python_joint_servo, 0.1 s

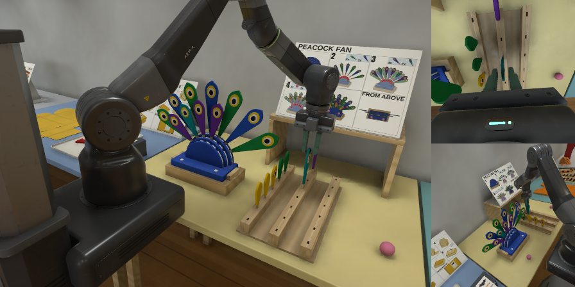R joints 28 54 70 0 56 -28, 552 -333 186, 0 0 -100, 0 -100 0, 24. Torso joints 536. Base. Camera -319 -504 557, 79 47 -40, 53 -85 3
arm.servo_j([0.485, 0.935, 1.225, -0.002, 0.977, -0.487])
arm.gripper.move(0.024)
torso.move(0.536)
base.move(0.000, 0.000, 0.000)

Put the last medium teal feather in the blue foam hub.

arm.servo_j([0.485, 0.936, 1.224, -0.001, 0.979, -0.488])
arm.gripper.move(0.000)
